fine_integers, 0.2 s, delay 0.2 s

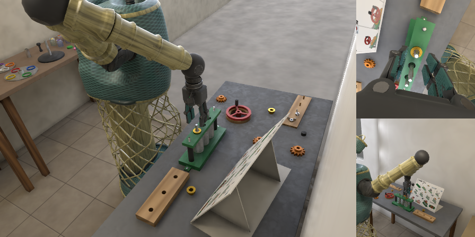R 518 -258 196, 0 0 -100, -100 -2 0, 45. Base. Camera 982 -1028 862, -47 65 -59, 85 52 -10
51752,-25799,19639,-22419,21924,-4,4469,0,0,0

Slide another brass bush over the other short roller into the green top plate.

54502,-19777,24611,-22463,21952,107,5370,4,2,1
